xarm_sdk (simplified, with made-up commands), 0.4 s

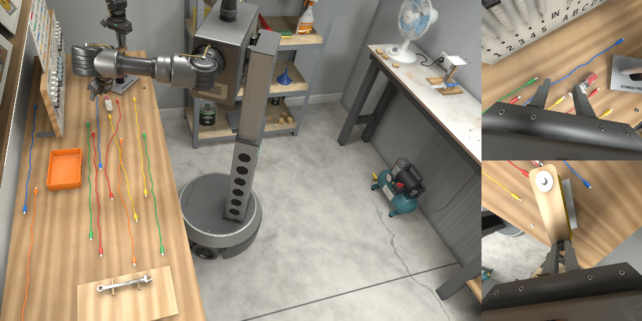R 616 -200 1065, 0 0 -100, 98 -18 0, 12. L 600 118 973, 45 -12 -88, -26 -97 0, 43. Base. Camera -222 1304 2050, 7 -68 -73, -97 -22 12
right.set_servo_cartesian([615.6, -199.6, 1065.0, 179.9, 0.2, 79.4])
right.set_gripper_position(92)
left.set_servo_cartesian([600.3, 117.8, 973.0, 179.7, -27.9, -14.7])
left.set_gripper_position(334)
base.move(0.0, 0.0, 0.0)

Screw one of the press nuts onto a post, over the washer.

right.set_servo_cartesian([614.9, -199.7, 1065.7, 179.9, 0.2, 24.0])
right.set_gripper_position(55)
left.set_servo_cartesian([600.0, 118.0, 973.3, 179.7, -27.9, -14.7])
